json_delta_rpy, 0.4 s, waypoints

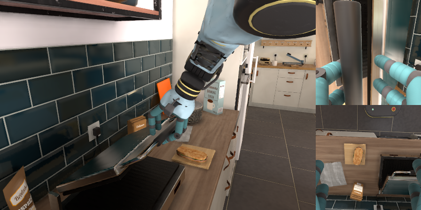R 369 -177 556, 0 0 -100, 0 100 0, 112, tips 19 -66 131, 19 66 131, -19 66 131, -19 -66 131. L 539 86 282, 48 -3 -88, 87 -5 48, 21, tips 19 15 131, 19 -22 132, -19 -22 132, -19 15 131. Camera 342 596 540, 35 -88 -31, -93 -37 -1

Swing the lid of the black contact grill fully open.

{"right": {"position": {"x": 3.3, "y": -0.5, "z": -0.9}}, "left": {"position": {"x": 81.3, "y": -3.9, "z": 70.2}, "rotation": {"roll": -0.6, "pitch": -11.0, "yaw": 0.3}, "grip": 0.04, "thumb": {"thumb_x": 0.0, "thumb_y": 0.1, "thumb_z": 0.0}, "index": {"index_x": 0.0, "index_y": 17.0, "index_z": -5.0}, "middle": {"middle_x": 0.0, "middle_y": 16.7, "middle_z": -5.0}, "ring": {"ring_x": 0.0, "ring_y": 0.6, "ring_z": 0.5}}}
